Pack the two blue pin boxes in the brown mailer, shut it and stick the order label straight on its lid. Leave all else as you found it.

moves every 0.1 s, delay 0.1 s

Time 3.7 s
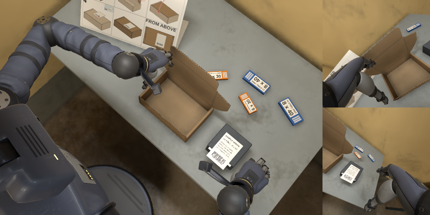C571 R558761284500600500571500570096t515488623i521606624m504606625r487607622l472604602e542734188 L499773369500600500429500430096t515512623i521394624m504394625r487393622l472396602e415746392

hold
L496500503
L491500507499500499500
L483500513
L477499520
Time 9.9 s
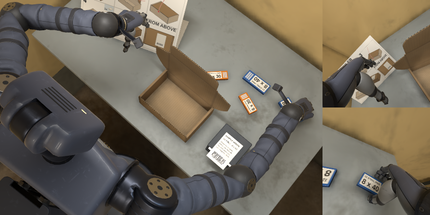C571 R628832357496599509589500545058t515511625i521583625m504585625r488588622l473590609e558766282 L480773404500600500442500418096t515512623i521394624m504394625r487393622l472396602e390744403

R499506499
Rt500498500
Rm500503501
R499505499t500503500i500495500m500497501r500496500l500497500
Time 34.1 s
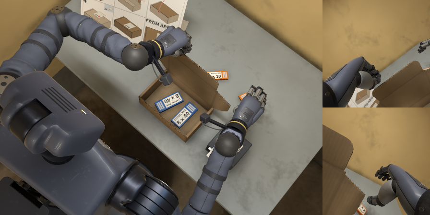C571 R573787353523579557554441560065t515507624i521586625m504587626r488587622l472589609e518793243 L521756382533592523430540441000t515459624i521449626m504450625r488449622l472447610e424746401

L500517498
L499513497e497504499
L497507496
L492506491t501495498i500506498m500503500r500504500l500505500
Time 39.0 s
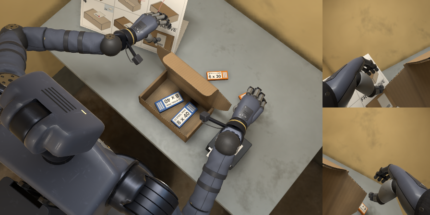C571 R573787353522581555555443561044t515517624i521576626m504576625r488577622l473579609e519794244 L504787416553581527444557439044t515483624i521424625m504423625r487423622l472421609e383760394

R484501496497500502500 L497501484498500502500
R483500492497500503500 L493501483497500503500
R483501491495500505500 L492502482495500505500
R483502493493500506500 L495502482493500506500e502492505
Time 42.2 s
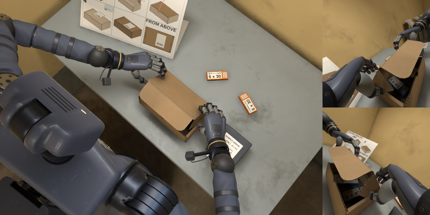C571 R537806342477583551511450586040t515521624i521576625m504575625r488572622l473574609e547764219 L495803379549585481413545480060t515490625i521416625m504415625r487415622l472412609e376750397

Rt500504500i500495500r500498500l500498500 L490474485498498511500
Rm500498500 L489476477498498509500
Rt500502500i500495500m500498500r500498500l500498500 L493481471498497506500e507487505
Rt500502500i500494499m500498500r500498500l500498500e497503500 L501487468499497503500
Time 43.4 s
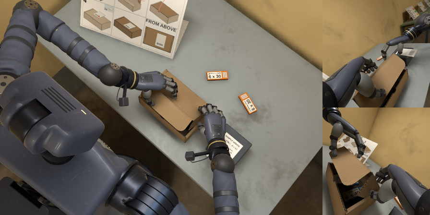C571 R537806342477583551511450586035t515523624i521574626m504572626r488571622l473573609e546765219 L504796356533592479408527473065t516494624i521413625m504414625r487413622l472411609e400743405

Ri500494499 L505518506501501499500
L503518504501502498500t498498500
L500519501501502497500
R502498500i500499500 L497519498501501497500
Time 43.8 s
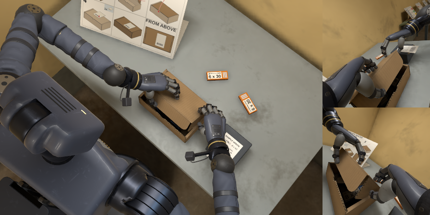C571 R537806342477583551511450586032t515523624i521568625m504572626r488571622l473574609e546765219 L506803358534592479407529476065t516494624i521413625m504414625r487413622l472411609e400746404

R507492498i500503500 L494517494500500501500i500501500
R514486496 L492514491498499506500t497497500
R523478491i500503500e522465494 L492511489496499512500t499496500i500503500r500505500l500505500
R528473487501500499500e516464489 L492510487495499517500t500493500i500505500m500505500
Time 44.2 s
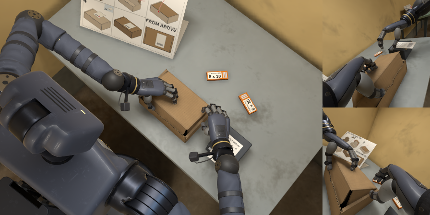C571 R541802340477583551511450586034t515523624i521570625m504572626r488571622l473574609e550760218 L503809355531592478407525475066t514492624i521413625m504409625r487413622l472412609e399751401

R525474483504501498500e498480482 L493509488495499518500t501493500i500504500r500501500l500498500
R519478480507502498500 L494509490495500517500t501503500i500498500m500502500r500499500l501498500
R513483476509503497500 L495504493496501513500t500505500i500497500r500498500
R508487472511504496500 L496496496497500509500l500499500e516481505
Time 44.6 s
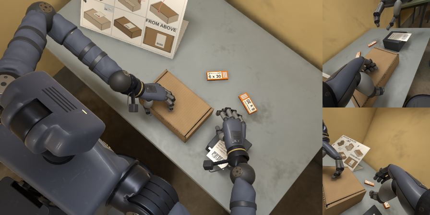C571 R551791333480580557511444582034t515523624i521571625m504572626r488571622l473574609e549752211 L500813350508595471404500473059t515489625i521415625m504414625r487412622l473413609e409745404

R503492467512505495500 L498484498499500505500l500499500
R498496464514506495500 L499474499r500501500l499498500
R490502461515508496500 L500474500
R483508461515509497500 L499480500
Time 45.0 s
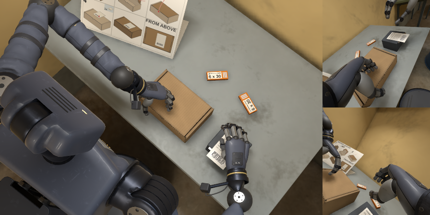C571 R553788319491568572512429569034t515523624i521571625m504572626r488571622l473574609e520767202 L499806350503595470404494473063t515492624i521414625m504414625r487413622l473411609e413737406

R476516463515510497500e404516513 L500489501
R472523466514512499500e412506519 L500496501
R472529470512514501500e420501526
R474533475510515502500e435497527
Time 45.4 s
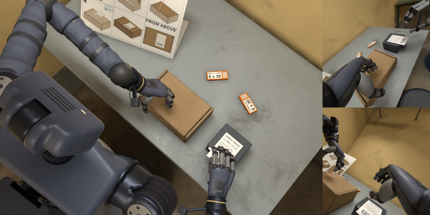C571 R543794304507552585520416550034t515523624i521571625m504572626r488571622l473574609e479775206 L499802350503595470404494473063t515492624i521414625m504414625r487413622l472411609e413733407

R480535482507516502500e455495521
R489536488505516503500e473497515
R501533495503516504500e487502512
R511527499501515504500e496506510
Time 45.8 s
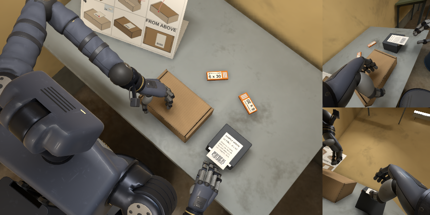C571 R538808296526544586533412535034t515522624i521571625m504572626r488571622l473574609e458773215 L499802350503595470404494473063t515492624i521414625m504414625r487413622l472411609e413733407

R513519501500511503500e501506507
R510512502499507503500e502504505
R506506502499504502500e501502503
Re500501501
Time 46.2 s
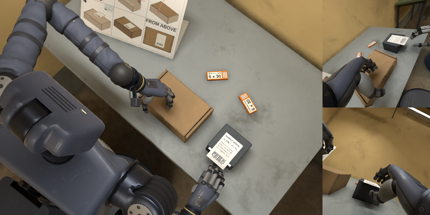C571 R543815297536545582541414529034t515523624i521571625m504572626r488571622l473574609e458776219 L499802350503595470404494473063t515492624i521414625m504414625r487413622l472411609e413733407

hold
hold
R503500504t500504500i500497500m500495499r500495500l500496500e506502497
R508501510t500505500i500496500m500494499r500494500l500495500e513504495
R511501515500500499500t500505500i500496500m500494500r500494500e518507496
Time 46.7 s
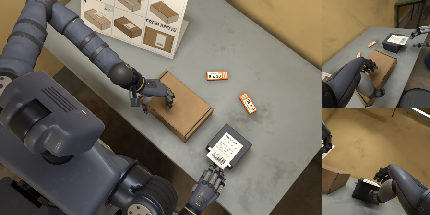C571 R544816297537546581542414529033t515523624i521571625m504571626r488570622l472573609e459776218 L499802350503595470404494473063t515492624i521414625m504414625r487413622l472411609e413733407

R513501516t500505500i500496500m500496500r500494500l500495500e516510502
R512501515t500504500i500496500m500496500r500494500l500495500e510511508
R510500513t500504500i500496500m500495500r500494500l500495500
R506499507t500504500i500496500m500495500r500494500l500494500
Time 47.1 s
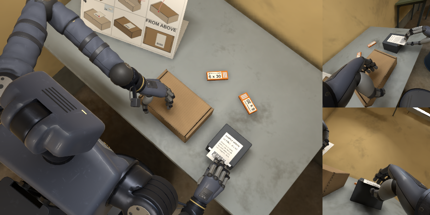C571 R549816304537545581541414529020t515530624i521565625m504564625r488562622l472566609e465780219 L499802350503595470404494473063t515492624i521414625m504414625r487413622l472411609e413733407

R502498502t500504500i500496500m500495500r500494500l500494500
R500497500t499505500i500496500m500495500r500494500l500494500
R500496500t499505500i500496500m500495500r500494499l500494500
R500496500t500505500i500496500m500495500r500499499l500494500
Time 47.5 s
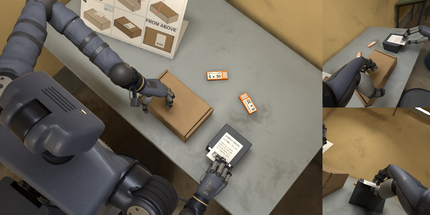C571 R550815306537545581541414529010t515534625i521560625m504558625r488555622l472559609e466781220 L499802350503595470404494473063t515492624i521414625m504414625r487413622l472411609e413733407

R500496500t500500499i500496500m500495500
Ri500495500m500496500
Rt500498500i500495500m500499500
Ri500495500
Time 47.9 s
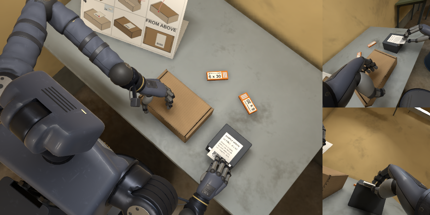C571 R550814306537545581541414529003t515535624i521555625m504552626r488554621l472553609e466781219 L499802350503595470404494473063t515492624i521414625m504414625r487413622l472411609e413733407

Rt501506499i500498499m500498499l500497500
Rt501513496i500496498m500496498r500499500 L500499501t500496500i500505500m500504500r500504500l500504500
R500498500t502518494i499495497m501494498r500498499 L500495504500502501500t500495500i500506500m500505500r500505500l500505500
R500495500t502515494m501494497 L500490509501505501500i500506500m500505500r500505500l500505500
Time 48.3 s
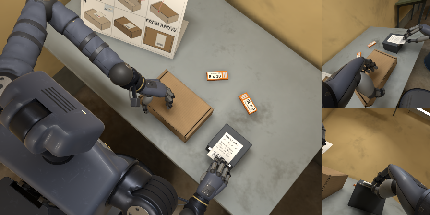C571 R550814306537545581541414529000t515537624i521551624m504552626r488554622l472551610e466781219 L499802350503595470404494473062t515492624i521415625m504415625r487414622l472412609e413733407

R500490500t502515495i499494498m501492497r500497499l500499500 L501484518503510502500t500496500i500505500m500505500r500505500l500504500
R499484499i500493497m500492496r500499500 L502480526504514502500t500496500i500505500m500505500r500505500l500505500e502455504
R499477499t501513495e498495495 L506482532504515501500t500496500i500505500m500505500r500505500l500505500e503455502
R499472499t501510496i500493497m500494497e492492495 L508489534505516499500t500496500i500504500m500505500r500505500l500505500e504464500
